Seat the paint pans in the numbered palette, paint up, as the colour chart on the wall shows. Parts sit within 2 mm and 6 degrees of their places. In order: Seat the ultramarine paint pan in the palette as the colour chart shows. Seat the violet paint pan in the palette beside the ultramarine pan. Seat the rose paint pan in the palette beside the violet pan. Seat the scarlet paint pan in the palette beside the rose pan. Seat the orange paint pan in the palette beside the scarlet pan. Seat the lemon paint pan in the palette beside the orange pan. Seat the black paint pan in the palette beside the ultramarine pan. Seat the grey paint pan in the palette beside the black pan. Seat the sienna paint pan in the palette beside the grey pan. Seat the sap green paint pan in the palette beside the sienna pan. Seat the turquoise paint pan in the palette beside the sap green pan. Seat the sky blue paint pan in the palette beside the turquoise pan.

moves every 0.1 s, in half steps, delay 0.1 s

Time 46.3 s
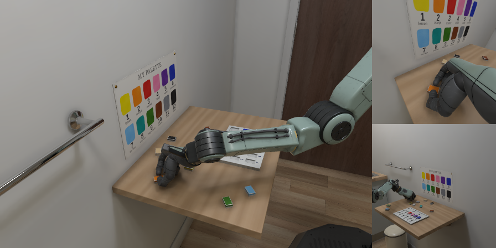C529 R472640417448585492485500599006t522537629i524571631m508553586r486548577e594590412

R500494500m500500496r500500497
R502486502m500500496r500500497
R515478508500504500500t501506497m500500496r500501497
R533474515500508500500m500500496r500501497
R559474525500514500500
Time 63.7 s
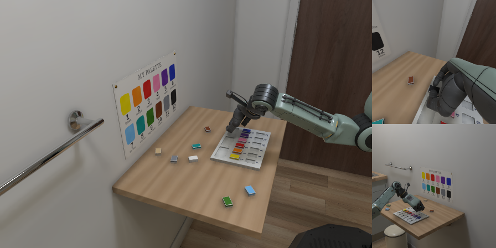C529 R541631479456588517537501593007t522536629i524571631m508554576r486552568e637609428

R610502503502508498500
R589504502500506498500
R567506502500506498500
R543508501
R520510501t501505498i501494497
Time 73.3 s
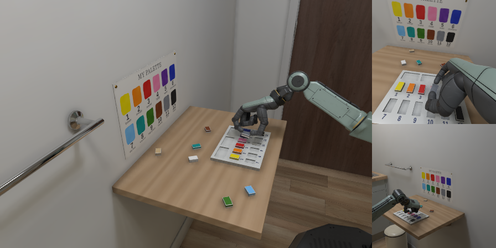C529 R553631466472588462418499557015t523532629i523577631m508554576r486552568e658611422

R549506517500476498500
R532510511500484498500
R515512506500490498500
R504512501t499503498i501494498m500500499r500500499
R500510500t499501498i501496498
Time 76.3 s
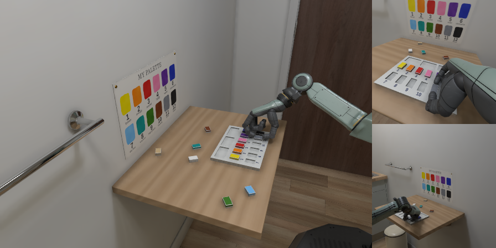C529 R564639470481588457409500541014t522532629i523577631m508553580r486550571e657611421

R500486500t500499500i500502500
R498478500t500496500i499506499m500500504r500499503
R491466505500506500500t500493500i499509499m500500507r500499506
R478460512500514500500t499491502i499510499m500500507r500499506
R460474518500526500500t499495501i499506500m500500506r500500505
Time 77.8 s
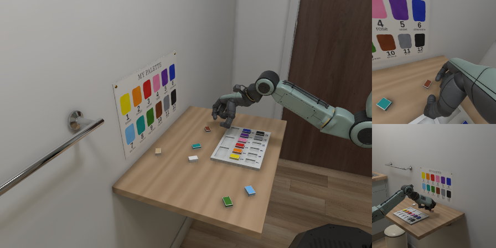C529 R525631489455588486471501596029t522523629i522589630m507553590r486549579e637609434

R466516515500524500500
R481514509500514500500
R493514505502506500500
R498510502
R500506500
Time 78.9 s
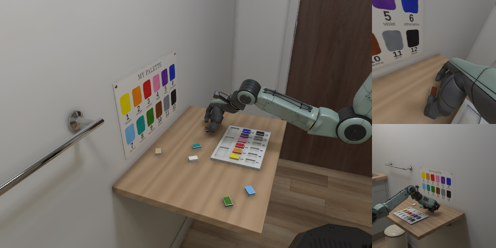C529 R516637494454588496490500600029t522523629i522589630m507553590r486549579e628607436

R500514502i501495500
R500514500t500504500i500495500
R500510500t500504500i501495500
R500504500i501495500
R500502500t500503500i501495500
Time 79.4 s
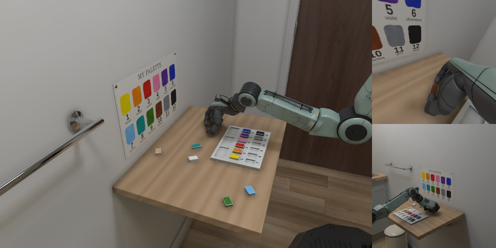C529 R516640494454589493485500599021t522528629i523583631m507553590r486549579e629607436

Rt500503500i500495500
Rt500503500i500495500
Rt500500499i500499500
Rt500501499i500498499m500500499
Rt500503498i501496498m501500496r500500497
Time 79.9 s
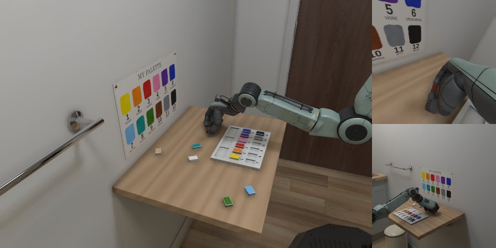C529 R516641494454588493485500599014t522531630i523577631m507553590r486549579e629607436

Rt500505498i501494497
Rm500500496r500500496
Rt500506498i501492497m500500496r500500497
R500494500m500500496r500500497
R502486500500498500500m500500496r500500497
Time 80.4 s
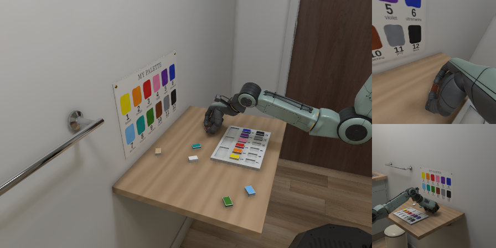C529 R516641494454588493485500599014t523532629i523577631m508553584r486549575e629607436

R511478492500492500500t500506497m500500496r500501497
R526474482500484500500
R546472469500472500500m500500497r500501497
R562474456498460500500m500501497r500501497
R576480444498450500500
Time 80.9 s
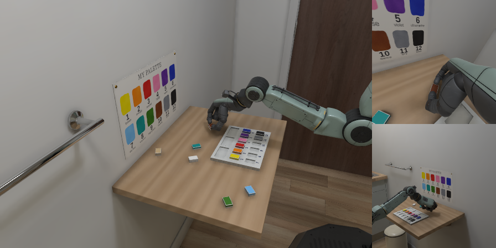C529 R520636491455589489476500597014t523532630i523577631m508553579r486550571e635609434

R585484436498442500500m500501498r500501498
R589490434498440500500
R587496434500442500500
R580500439498446500500
R571502446498452500500
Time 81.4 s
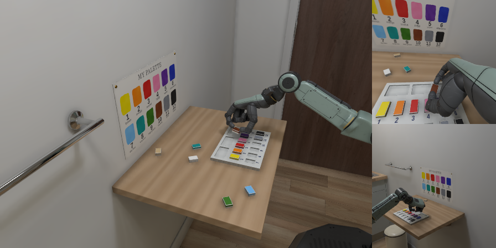C529 R545631472467589467429500570014t523532630i523577631m508554576r486551568e655611425

R554504459498462500500
R538506472498472498500
R522508482498484498500
R509512493498492498500
R504512497
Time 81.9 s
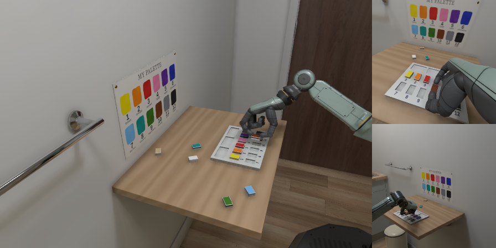C529 R559632461479588459411499545014t523532630i523577631m508554576r486551568e660610419

R502510500
R500508500
R500506500
R500504500
R500504500
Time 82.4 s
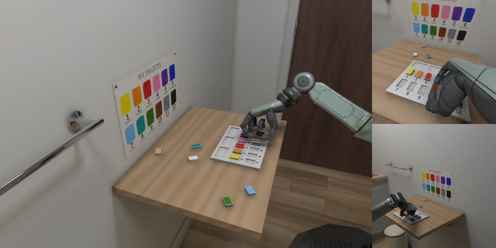C529 R560634461480588457410500544014t523532630i523577631m508554576r486551568e660610419

hold
hold
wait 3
R500504500500498500500
R500508502500496500500
R500508502
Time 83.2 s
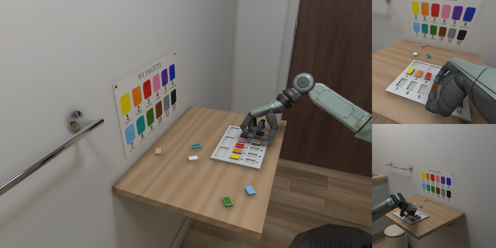C529 R560635461480588457410500543014t523532630i523577631m508554576r486551568e660610419

R500508500
R500510500
R500508500
R502506500
hold
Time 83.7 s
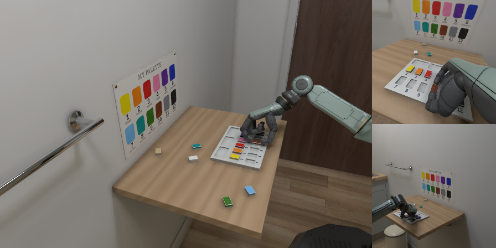C529 R560638461481588457409500542014t523532630i523577631m508554576r486551568e660610419

R500502498
hold
R500500500
hold
Rt499504498i501494498
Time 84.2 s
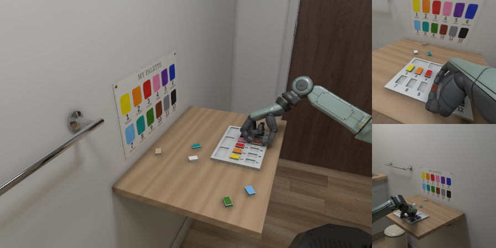C529 R560638461481588457409500542014t523532630i523577631m508554576r486551568e661610419

Rt500501499i501498499
R500502500t500499500i500501500
R500500500
R500494500t500498500i499501500
R500484500t500497500i499505500m500499505r500499504
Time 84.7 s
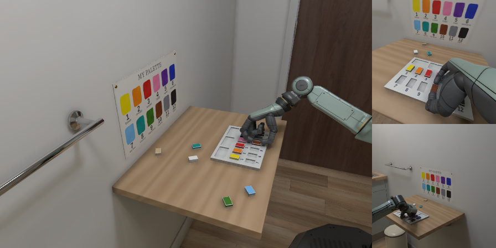C529 R560639461481588457409501542015t522532630i524578631m508554576r486551568e661610419

R498478498t500494500i499507499m500498508r500499506
R490468487500504500500t499492501i499510499m500498509r500499506
R480462473500510500500t499494500m500500507r500499507
R469476456500516500500t500498499m500501506r500499506
R461492445500520500500r500499505
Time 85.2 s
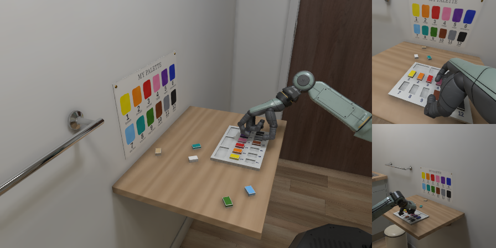C529 R558631458479588458411501546028t522523630i522588630m508552585r486550575e661610420

R459500442500522502500
R460500441500522502500m500500501
R462498441500522502500
R463498443500522500500
R464500441500522500500
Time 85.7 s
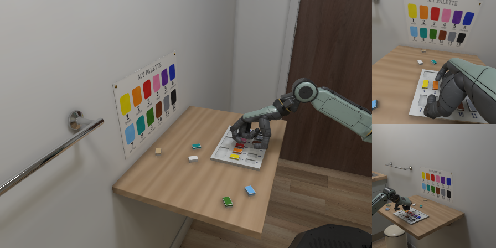C529 R546630442471588464422500563028t522523629i522589630m508553589r486549580e666610421

R466502440498524500500
R466500440498524502500
R466500438500524500500
R465500433500526500500
R464500427500526500500
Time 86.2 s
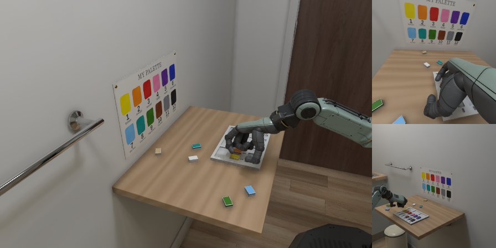C529 R536631426463588471438500579028t522523629i522589630m508553589r486549580e660611426

R465500420498528500500
R465500416498532500500
R468504414500532500500
R473514415500532498500
R476520427498528498500
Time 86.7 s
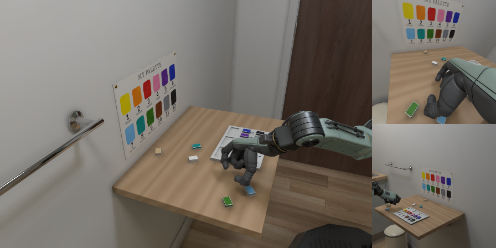C529 R527631407456588482461500592028t522523629i522589630m508553589r486549580e641610420

R483518446498520500500
R490514465500512500500
R497512480500506498500
R499510492
R500508498
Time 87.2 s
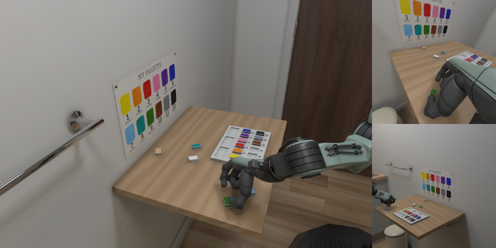C529 R523635391454588492481500598028t522523629i522589630m508553589r486549580e630607411

R500506500
R500504502500500500500
hold
hold
hold
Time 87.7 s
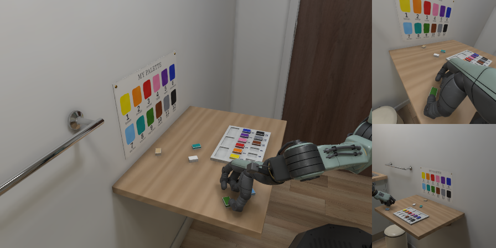C529 R523637391454588491481500598028t522523629i522589630m508553589r486549580e630607411

R500506498500502500500t500504500i500497500
R502512498500504500500t500505500i500495500
R502514498t500505500i501495500
R500514500t500504500i501495500
R500510500i501495500
R500506500t500502500i500495500
